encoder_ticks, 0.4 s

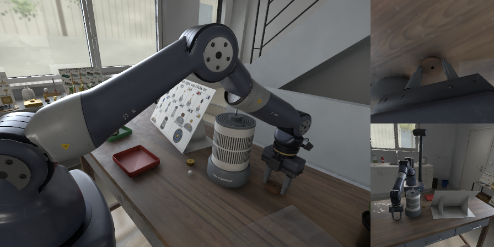R joints 19 69 47 0 64 -13, 643 -200 19, -1 0 -100, -10 -100 0, 50. Torso joints 570. Base. Camera 104 -372 438, 59 70 -40, 77 -64 3
2263,2838,2586,2045,2773,1899,50,570,0,0,2048

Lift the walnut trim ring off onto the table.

2262,2844,2585,2045,2766,1900,40,570,0,0,2048
